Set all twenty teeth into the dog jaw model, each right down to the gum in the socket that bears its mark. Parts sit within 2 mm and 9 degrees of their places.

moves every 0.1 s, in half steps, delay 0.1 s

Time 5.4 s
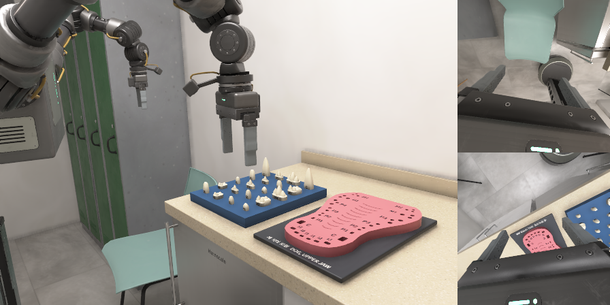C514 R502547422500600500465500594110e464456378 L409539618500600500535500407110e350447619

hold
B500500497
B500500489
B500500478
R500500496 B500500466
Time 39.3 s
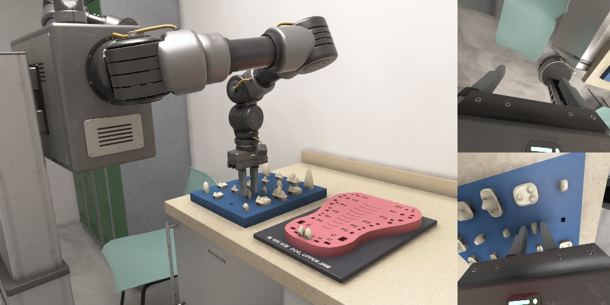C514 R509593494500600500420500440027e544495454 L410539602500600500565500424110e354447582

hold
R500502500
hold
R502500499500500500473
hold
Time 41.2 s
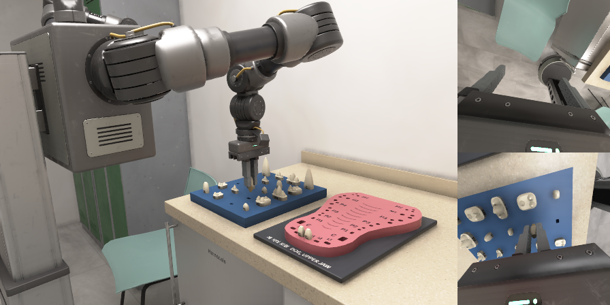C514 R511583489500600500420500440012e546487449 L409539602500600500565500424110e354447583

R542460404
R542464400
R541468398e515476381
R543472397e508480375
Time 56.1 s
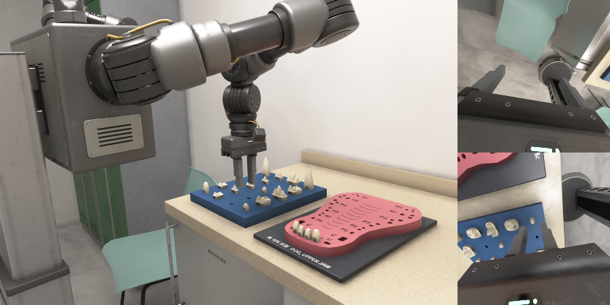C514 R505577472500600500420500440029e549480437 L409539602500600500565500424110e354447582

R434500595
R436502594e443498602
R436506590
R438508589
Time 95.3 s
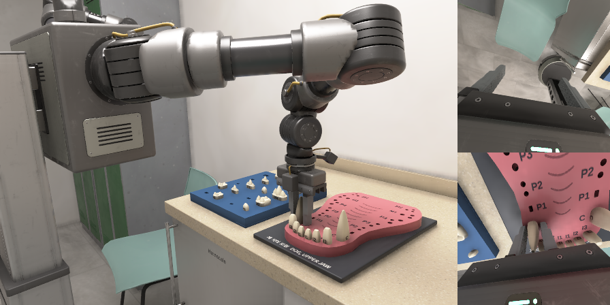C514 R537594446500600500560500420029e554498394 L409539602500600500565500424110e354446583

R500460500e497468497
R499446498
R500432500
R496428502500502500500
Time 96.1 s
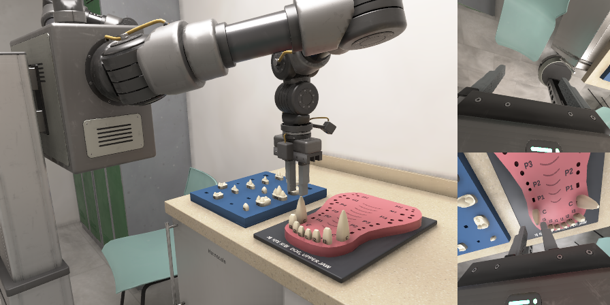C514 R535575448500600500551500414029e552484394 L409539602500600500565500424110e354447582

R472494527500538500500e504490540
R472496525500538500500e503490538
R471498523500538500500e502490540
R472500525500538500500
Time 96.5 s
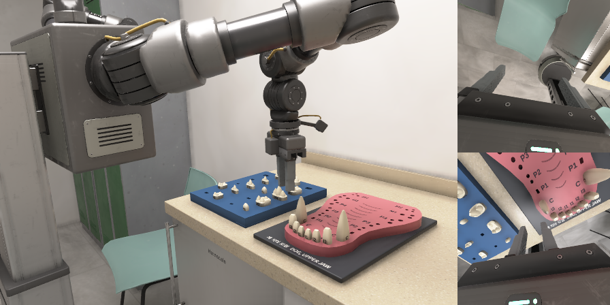C514 R529574453500600500523500403029e553481404 L409539602500600500565500424110e354447582

R472500525500540500500
R472500525501540502500
R472502525503538501500
R472502525502538499500
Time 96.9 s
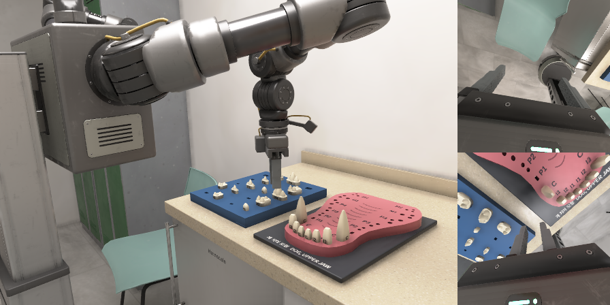C514 R524574458500600500499500400026e553480410 L409539602500600500565500424110e354447582

R473504522500538500500
R471504523500538500500
R472506525500538500500
R473506524500538500500e493496546
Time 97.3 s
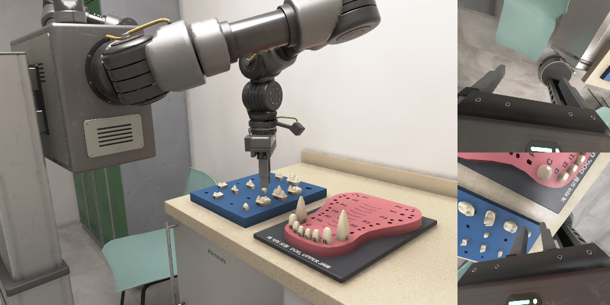C514 R517575463501600500470500405026e552480422 L409539602500600500565500424110e354447582

R473508524500538500500e493496546
R473510522500538500500
R473512522501538502500
R474514522501538502500
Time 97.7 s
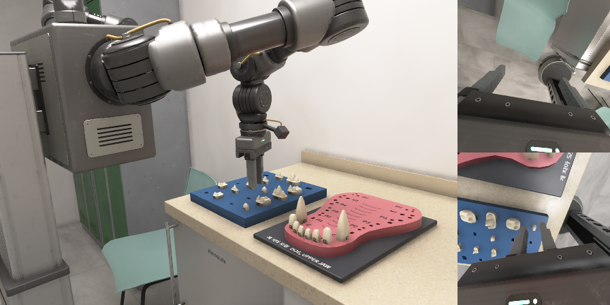C514 R512577467501600500448500414026e551480429 L409539602500600500565500424110e354447582

R476518521500538500500
R479524517500538500500
R484528513500536500500
R491528508500530500500
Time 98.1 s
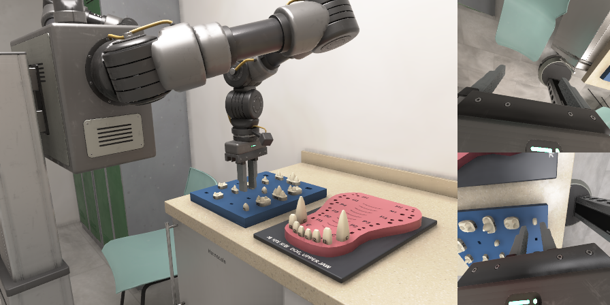C514 R508581471500600500428500431026e550483437 L409539602500600500565500424110e354447582

R495518504500518500500
R498508501
hold
hold
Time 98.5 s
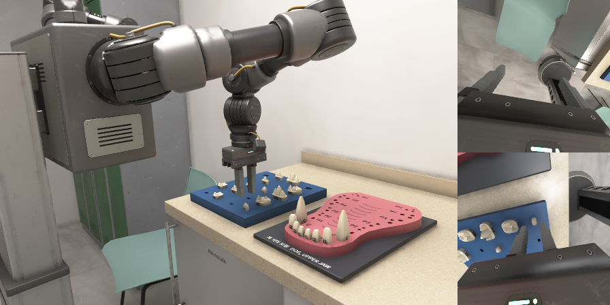C514 R507584472500600500420500440026e549487440 L409539602500600500565500424110e354447582

hold
R499518503
R497538503e501528513
R496550502
R498546501
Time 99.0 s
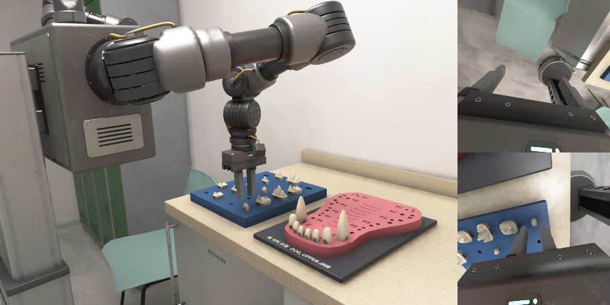C514 R506588473500600500420500439026e549490441 L409539602500600500565500424110e354447582

R500534500
R500520500
hold
R500502500
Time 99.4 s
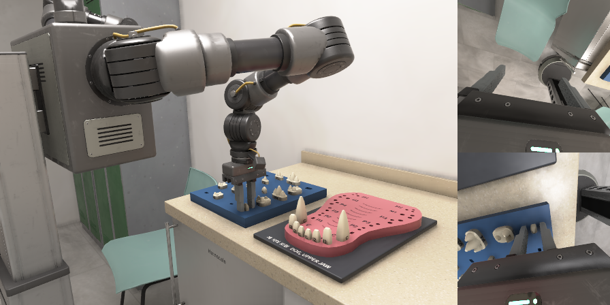C514 R506595473500600500421500439026e549496443 L409539602500600500565500424110e354447582

hold
R500500500500502500474
hold
hold
hold
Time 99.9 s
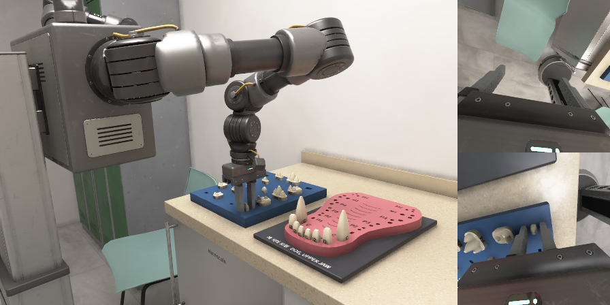C514 R506595473500600500420500440025e549496443 L409539602500600500565500424110e354447582

hold
hold
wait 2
R499490498
R499478498
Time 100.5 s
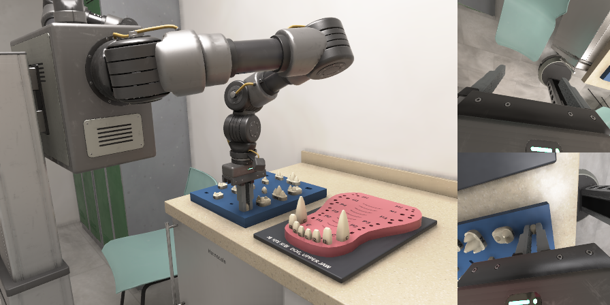C514 R506595473500600500420500440011e549496443 L409539602500600500565500424110e354447582

R502464499
R504454498500498500500
R516452487500488500500
R532454473500476500500
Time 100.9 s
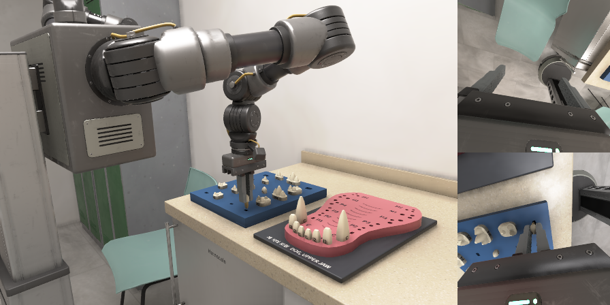C514 R507587472500600500422500438011e550489440 L409539602500600500565500424110e354447582

R545458463500466500500
R548462460500462500500e513464418
R549466457500462500500e509470418
R550468459500462500500e504472418
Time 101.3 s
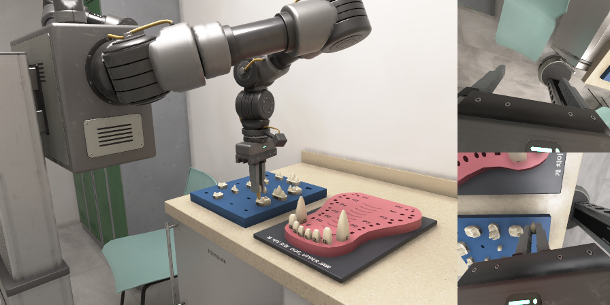C514 R515580465500600501437500422011e552483428 L410539602500600500565500424110e354447582

R550468459500462500500e502482417
R550470459500462500500e500488418
R552472459499462498500e499492420
R553476456499462498500e494492424
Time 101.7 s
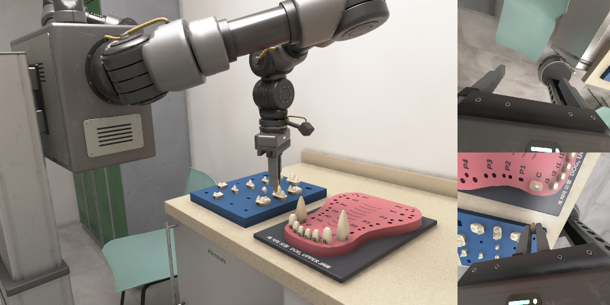C514 R526573457500600501460500408011e553479411 L409539602500600500565500424110e354447582

R553478456500462500500e490494426
R554480458500462500500
R554482458500460500500
R556484457499460498500
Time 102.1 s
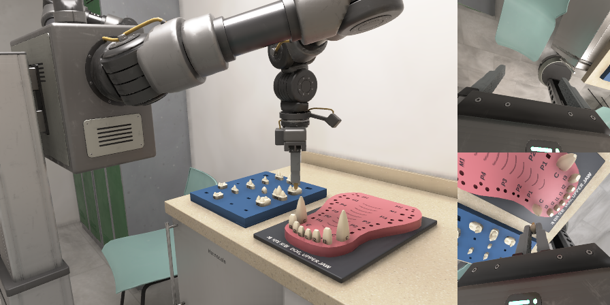C514 R537569449500600501485501401011e551478395 L409539602500600500565500424110e354447582

R555490455499462498500
R557496454499462498500
R555504455500462500500
R555512455500462500500
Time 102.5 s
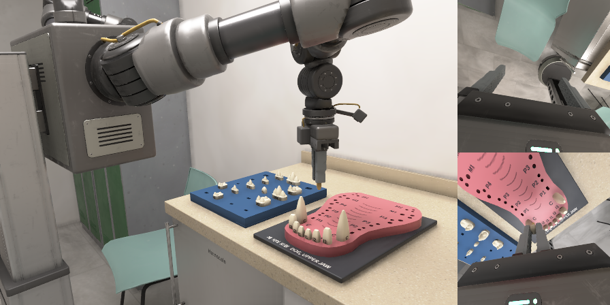C514 R548567440500600501512501401011e549480383 L409539602500600500565500424110e354447582

R552524459499462498500e491514469
R547536463499460498500
R538548471499460498500
R529556477500462500500
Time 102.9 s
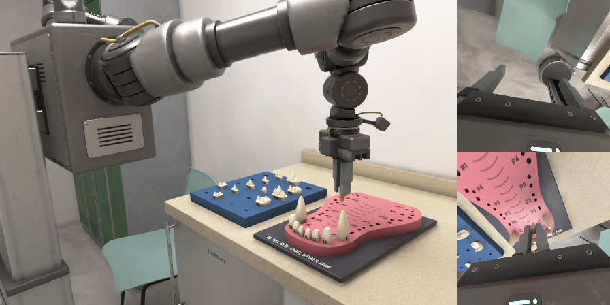C514 R558573432500600500538500408011e547484376 L409539602500600500565500424110e354447582

R519560483500464500500
R509554492499470498500
R503540497499480498500
R502524499
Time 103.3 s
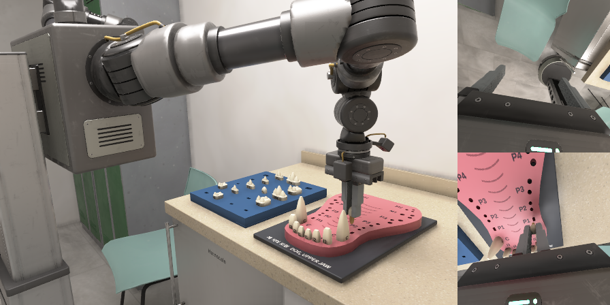C514 R562584429500600500559500419011e548489375 L410539602500600500565500424110e354447582

R500510500
R498504501
hold
hold
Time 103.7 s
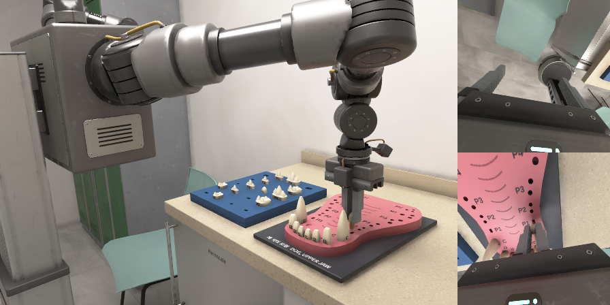C514 R562586429500600500560500420011e549491376 L409539602500600500565500424110e354447582

hold
R500502500
R500504500
R500512500
R500520500
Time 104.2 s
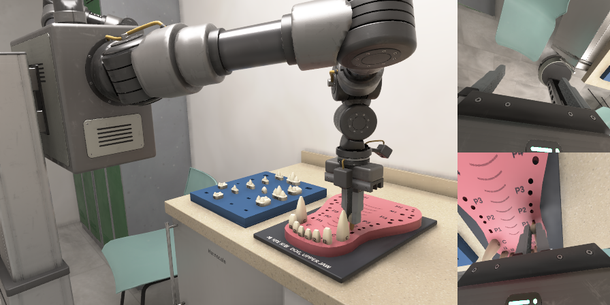C514 R562587429500600500560500420011e549491376 L409539602500600500565500424110e354447582

R500524500
R500524500e503522501
R500520500
R500518500
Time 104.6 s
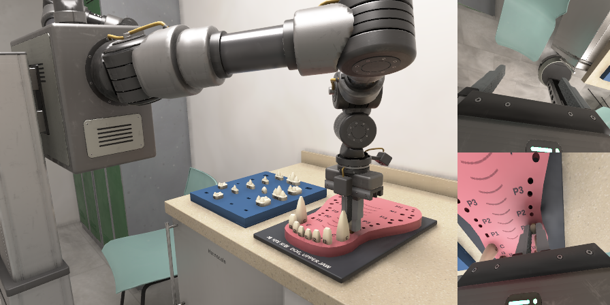C514 R562592429500600500560499420011e549494377 L409539602500600500565500424110e354447582

R500510500
hold
hold
R500502500500500500510
hold
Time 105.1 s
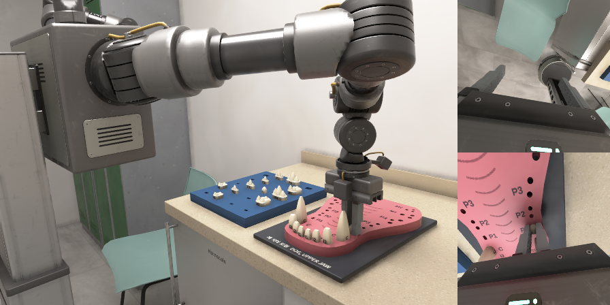C514 R562593429500600500560500420011e550496377 L409539602500600500565500424110e354447582

hold
hold
hold
hold
R498488501
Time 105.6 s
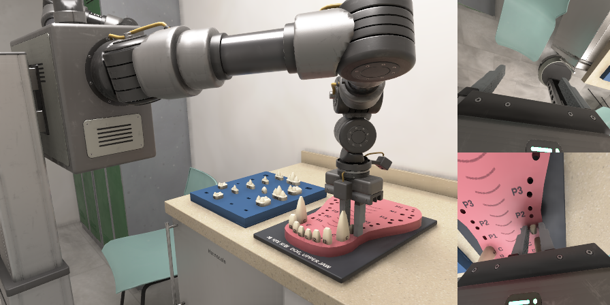C514 R562594429500600500560500420021e550496377 L409539602500600500565500424110e354447582

R498476501
R500458500
R497450503500498500500
R487454525500488500500
